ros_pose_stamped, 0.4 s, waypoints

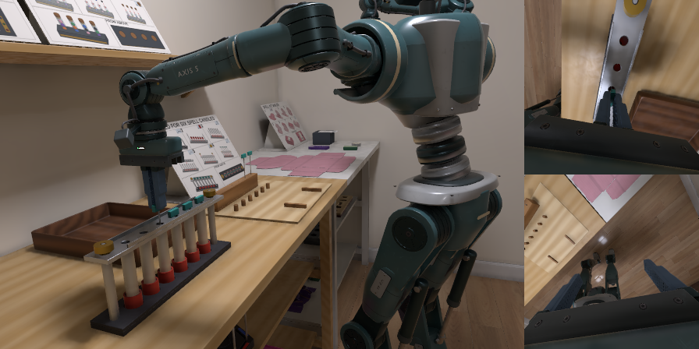R 361 -208 423, 0 0 -100, 0 -100 0, 110. L 154 684 174, 0 -1 -100, 87 48 0, 7. Base. Camera -526 937 377, 78 -58 -23, -60 -80 -5
right_pose: {position: {x: 0.3611, y: -0.2075, z: 0.4233}, orientation: {x: -1.000, y: 0.000, z: 0.000, w: 0.000}}
right_gripper: {position: 0.1100}
left_pose: {position: {x: 0.1543, y: 0.6840, z: 0.1737}, orientation: {x: 0.508, y: 0.862, z: -0.003, w: 0.003}}
left_gripper: {position: 0.0066}
base: {forward: 0.0000, left: 0.0000, turn_left: 0.000}

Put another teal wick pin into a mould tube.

right_pose: {position: {x: 0.3610, y: -0.2080, z: 0.4230}, orientation: {x: -1.000, y: 0.000, z: 0.000, w: 0.000}}
left_pose: {position: {x: 0.1549, y: 0.6834, z: 0.1485}, orientation: {x: 0.507, y: 0.862, z: -0.002, w: 0.003}}
left_gripper: {position: 0.0000}
base: {forward: 0.0000, left: -0.0002, turn_left: 0.000}
